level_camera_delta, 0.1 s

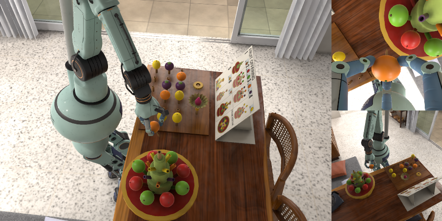R -46 964 716, 18 98 -11, -90 12 -42, 45, tips 0 -31 146, 26 15 145, -26 15 146. Base. Camera 1997, 0 77 64, 100 -1 0

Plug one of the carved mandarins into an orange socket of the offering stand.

R469492445495505490485t500515495i481491492m519488491 B500500500
